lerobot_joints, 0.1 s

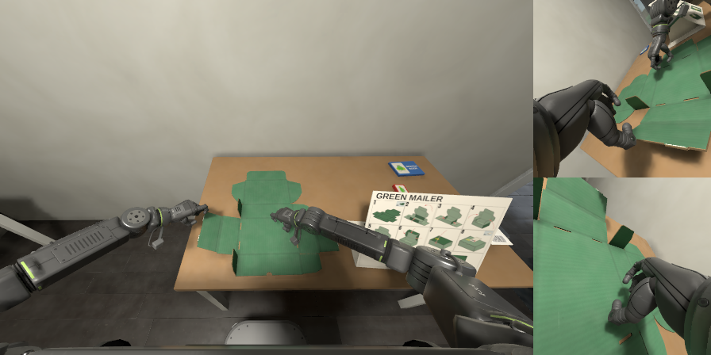R joints 37 35 -72 92 37 -33 14, 487 -53 42, 9 10 -99, 67 73 13, 20, tips 14 17 91, 15 62 92, 5 37 61, -8 34 53, -18 33 48. L joints 21 67 -52 101 127 -21 -75, 468 240 132, 25 -32 -92, -56 72 -40, 22, tips 14 -16 90, 14 -63 91, 5 -37 63, -9 -34 56, -18 -33 50. Torso joints 820. Base. Head 0 47. Camera 132 1 710, 68 0 -73, 0 -100 0
{"right_j1.pos": 37.0, "right_j2.pos": 35.4, "right_j3.pos": -72.3, "right_j4.pos": 91.9, "right_j5.pos": 37.3, "right_j6.pos": -32.5, "right_j7.pos": 13.9, "right_grip.pos": 25, "right_thumb_x.pos": 14.0, "right_thumb_y.pos": 17.0, "right_thumb_z.pos": 91.2, "right_index_x.pos": 14.9, "right_index_y.pos": 62.2, "right_index_z.pos": 91.9, "right_middle_x.pos": 5.4, "right_middle_y.pos": 37.2, "right_middle_z.pos": 60.8, "right_ring_x.pos": -8.2, "right_ring_y.pos": 34.2, "right_ring_z.pos": 52.9, "right_little_x.pos": -17.9, "right_little_y.pos": 33.3, "right_little_z.pos": 47.5, "left_j1.pos": 21.3, "left_j2.pos": 67.4, "left_j3.pos": -51.7, "left_j4.pos": 100.7, "left_j5.pos": 127.4, "left_j6.pos": -20.8, "left_j7.pos": -74.9, "left_grip.pos": 27, "left_thumb_x.pos": 13.6, "left_thumb_y.pos": -15.7, "left_thumb_z.pos": 90.0, "left_index_x.pos": 13.7, "left_index_y.pos": -63.3, "left_index_z.pos": 91.1, "left_middle_x.pos": 5.1, "left_middle_y.pos": -36.7, "left_middle_z.pos": 62.6, "left_ring_x.pos": -8.5, "left_ring_y.pos": -33.9, "left_ring_z.pos": 55.7, "left_little_x.pos": -18.0, "left_little_y.pos": -32.7, "left_little_z.pos": 50.1, "t1.pos": 820.1, "forward.pos": 0.0, "left.pos": 0.0, "turn_left.pos": 0.0, "pan.pos": 0.1, "tilt.pos": 47.0}

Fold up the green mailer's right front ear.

{"right_j1.pos": 34.1, "right_j2.pos": 37.2, "right_j3.pos": -65.9, "right_j4.pos": 90.3, "right_j5.pos": 32.0, "right_j6.pos": -34.2, "right_j7.pos": 21.6, "right_grip.pos": 27, "right_thumb_x.pos": 13.9, "right_thumb_y.pos": 15.4, "right_thumb_z.pos": 91.1, "right_index_x.pos": 14.7, "right_index_y.pos": 62.9, "right_index_z.pos": 91.9, "right_middle_x.pos": 5.4, "right_middle_y.pos": 37.1, "right_middle_z.pos": 61.9, "right_ring_x.pos": -8.2, "right_ring_y.pos": 34.2, "right_ring_z.pos": 53.9, "right_little_x.pos": -17.9, "right_little_y.pos": 33.3, "right_little_z.pos": 48.6, "left_j1.pos": 21.3, "left_j2.pos": 67.3, "left_j3.pos": -51.7, "left_j4.pos": 100.6, "left_j5.pos": 127.5, "left_j6.pos": -20.8, "left_j7.pos": -75.0, "left_grip.pos": 27, "left_thumb_x.pos": 13.7, "left_thumb_y.pos": -15.8, "left_thumb_z.pos": 90.0, "left_index_x.pos": 13.7, "left_index_y.pos": -63.2, "left_index_z.pos": 91.1, "left_middle_x.pos": 5.3, "left_middle_y.pos": -36.6, "left_middle_z.pos": 62.7, "left_ring_x.pos": -8.6, "left_ring_y.pos": -33.9, "left_ring_z.pos": 55.8, "left_little_x.pos": -17.8, "left_little_y.pos": -32.7, "left_little_z.pos": 50.2, "t1.pos": 820.2, "forward.pos": 0.0, "left.pos": -0.1, "turn_left.pos": 0.0, "pan.pos": 0.1, "tilt.pos": 47.0}
